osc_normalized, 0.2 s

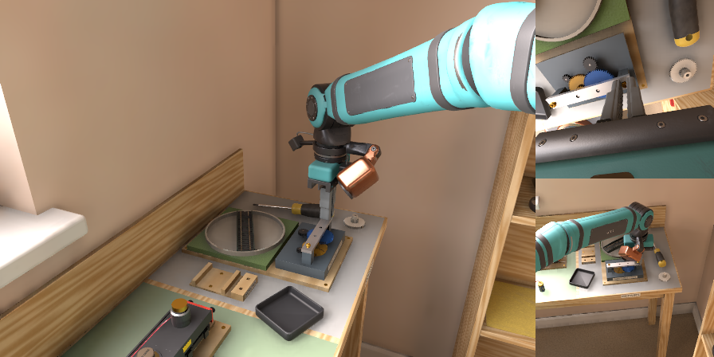R 504 -525 76, 0 0 -100, -12 -99 0, 8. Camera 338 214 494, 34 -84 -42, -93 -37 -1

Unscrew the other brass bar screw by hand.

[0.000, 0.000, 0.000, -0.002, 0.000, 0.662, 1.00]
